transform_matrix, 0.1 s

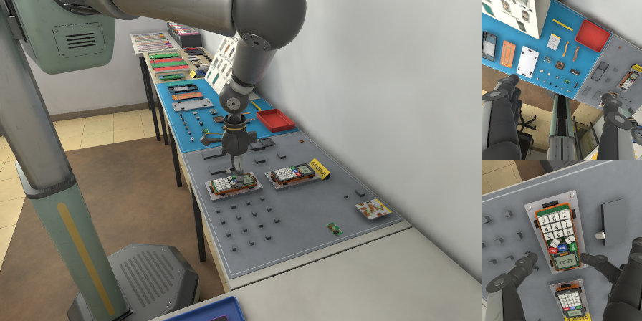R 317 -346 57, 2 -1 -100, 50 87 0, 66, tips 0 -49 145, 23 103 129, 0 35 136, -23 98 133. L 595 52 429, 0 0 -100, 0 -100 0, 126, tips 0 76 145, 23 -74 147, 0 -74 147, -23 -74 147. Base. Camera -113 -866 557, 54 63 -56, 76 -65 0
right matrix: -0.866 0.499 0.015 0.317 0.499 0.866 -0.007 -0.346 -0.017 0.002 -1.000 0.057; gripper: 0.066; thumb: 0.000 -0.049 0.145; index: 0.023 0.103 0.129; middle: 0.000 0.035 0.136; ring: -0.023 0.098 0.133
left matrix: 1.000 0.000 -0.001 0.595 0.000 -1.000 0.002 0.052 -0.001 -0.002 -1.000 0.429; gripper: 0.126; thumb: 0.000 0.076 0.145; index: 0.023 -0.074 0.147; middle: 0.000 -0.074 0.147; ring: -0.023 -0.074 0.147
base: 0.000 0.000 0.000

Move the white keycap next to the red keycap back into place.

right matrix: -0.829 0.559 0.014 0.315 0.559 0.829 -0.007 -0.346 -0.015 0.002 -1.000 0.057; gripper: 0.049; thumb: 0.000 -0.040 0.137; index: 0.023 0.102 0.129; middle: 0.000 0.025 0.131; ring: -0.023 0.101 0.129
left matrix: 1.000 0.000 -0.001 0.595 0.000 -1.000 0.001 0.052 -0.001 -0.001 -1.000 0.429
